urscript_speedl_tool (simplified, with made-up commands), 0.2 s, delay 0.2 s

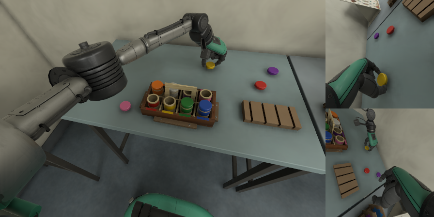R 417 239 267, 15 99 6, -36 0 93, 30, tips 15 16 124, 15 78 126, 7 44 74, -10 40 66, -21 39 59. L 186 405 516, -3 97 26, -100 -1 -10, 21, tips 15 -21 124, 15 -71 125, 7 -44 71, -10 -40 64, -21 -39 57. Base. Camera 428, -4 81 58, 100 5 0

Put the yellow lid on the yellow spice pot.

right: speedl(in_tool([0.000, 0.000, 0.000, 0.00, 0.00, 0.00]), a=5)
right: rq_move(175)
right: set_thumb([0.000, 0.000, 0.000])
right: set_index([0.000, 0.000, 0.000])
right: set_middle([0.000, 0.000, 0.000])
right: set_ring([0.000, 0.000, 0.000])
right: set_little([0.000, 0.000, 0.000])
left: speedl(in_tool([-0.037, 0.015, -0.183, 0.07, -0.01, 0.25]), a=5)
left: rq_move(240)
left: set_thumb([0.000, 0.000, 0.000])
left: set_index([0.000, 0.000, 0.000])
left: set_middle([0.000, 0.000, -0.009])
left: set_ring([0.001, 0.001, -0.013])
left: set_little([-0.003, 0.002, -0.005])
set_base([0.000, 0.000, 0.00])
